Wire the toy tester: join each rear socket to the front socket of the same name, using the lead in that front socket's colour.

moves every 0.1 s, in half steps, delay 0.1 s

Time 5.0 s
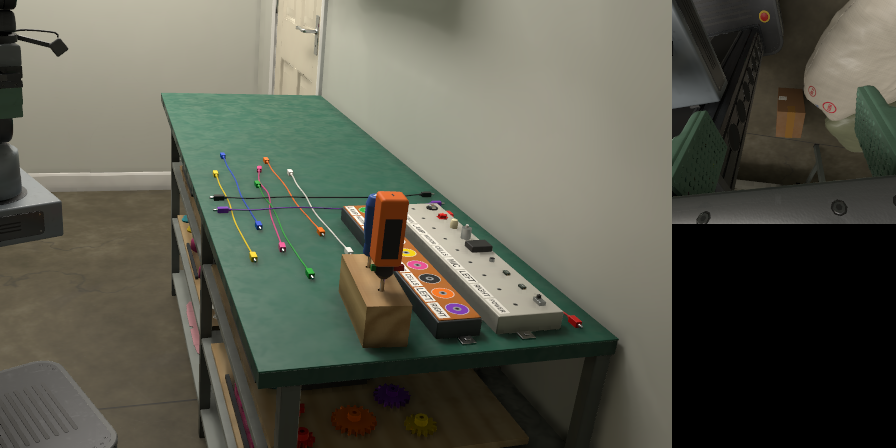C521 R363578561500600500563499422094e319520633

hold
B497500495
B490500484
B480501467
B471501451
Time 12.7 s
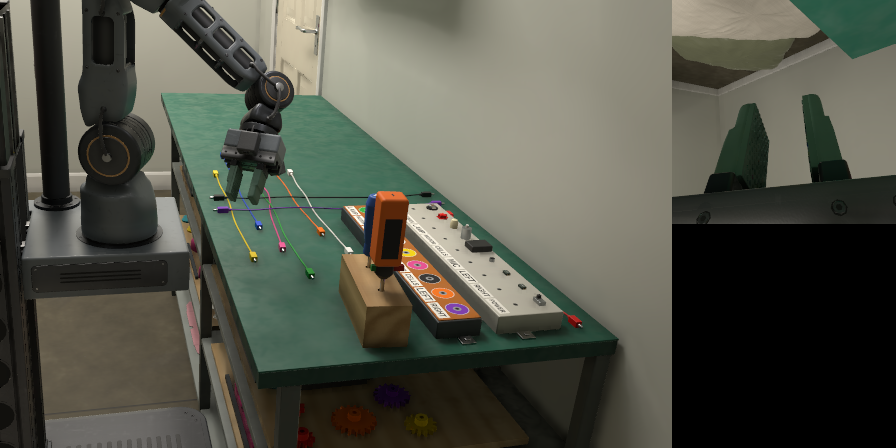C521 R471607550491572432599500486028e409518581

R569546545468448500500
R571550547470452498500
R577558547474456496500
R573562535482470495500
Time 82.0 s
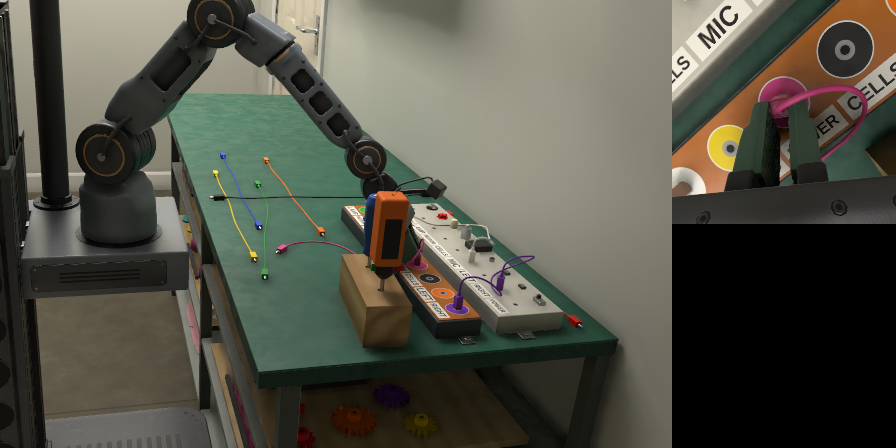C521 R544630557551585486472501404011e454534574

R498508502
R498498502
R498496502
hold
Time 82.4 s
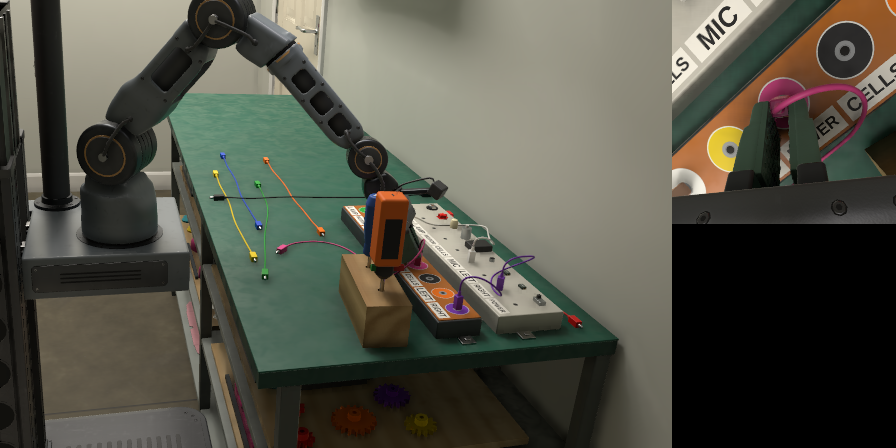C521 R544630557549586486472501404011e454534574

hold
R498496502500500502517
hold
hold
hold
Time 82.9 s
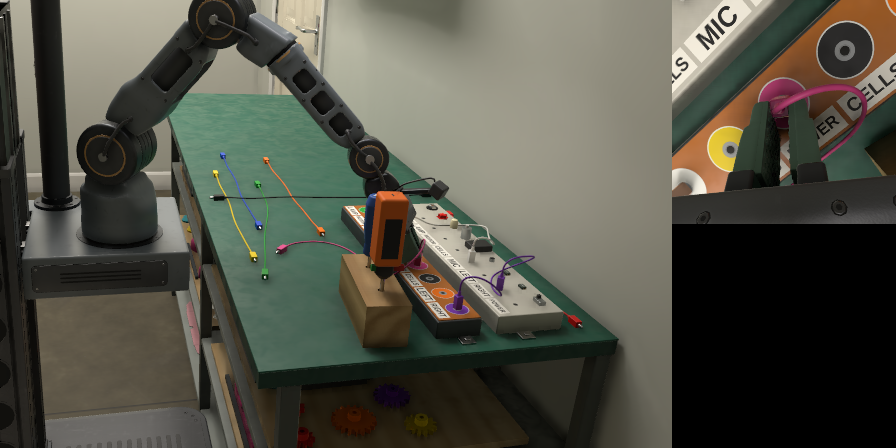C521 R544630557548587486472501404011e454534574

hold
hold
hold
hold
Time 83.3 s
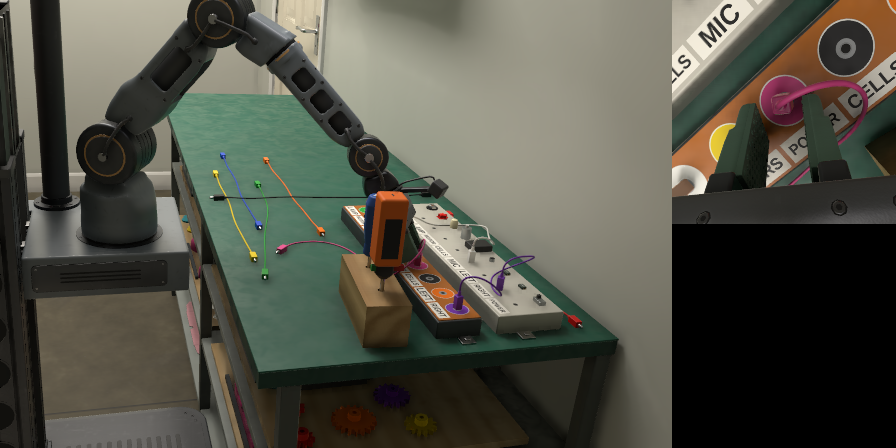C521 R544630557548587486472501404028e453534574

R496490500500500498500
R488470503500500496500
R474446508496494496500
R461424513488484497500
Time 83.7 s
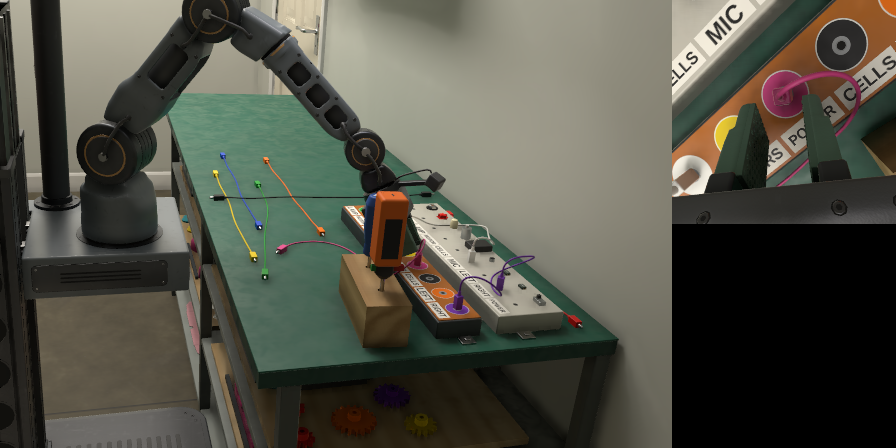C521 R541623558550585486474500404028e448530575

R451428519480472505500
R446452526473462516500
R448480530468456524500
R452498529466456530500
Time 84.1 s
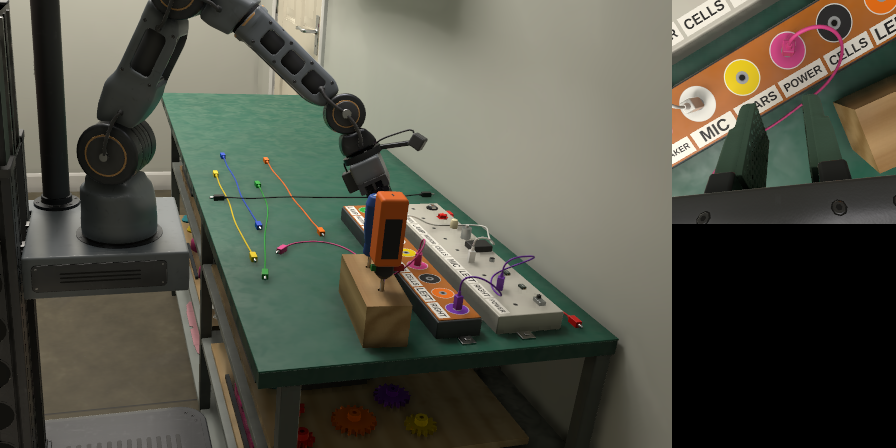C521 R530612563546587482500480402028e435524579

R456506529468456532500
R456508529468454532500
R456510529468456532500
R456510529468458534500
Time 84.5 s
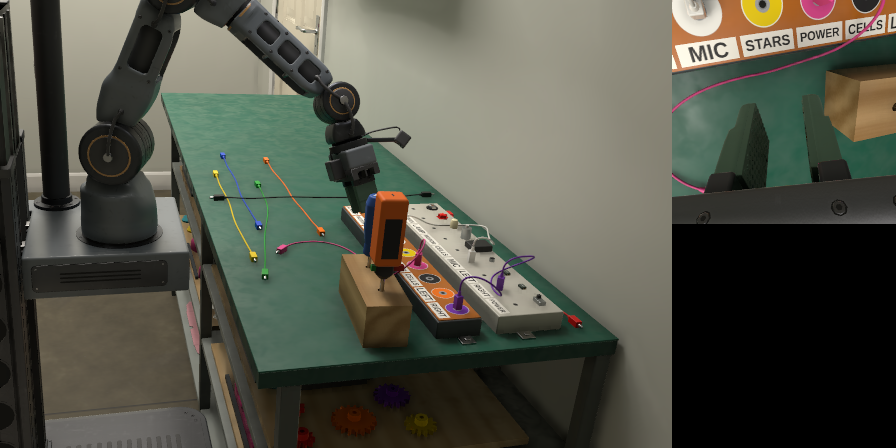C521 R521614569533591475534463414028e433523581

R456510529468458534500
R454510529466458534500
R454510529464460533500
R452510531464460533500
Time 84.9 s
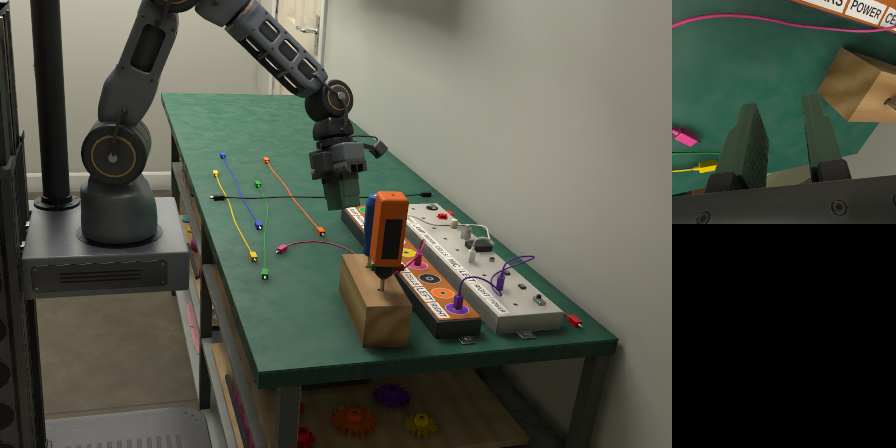C521 R510616576519588458572458445028e432523586

R452510531464462533500
R454510531462464533500
R452512531458462531500
R452512531458462529500
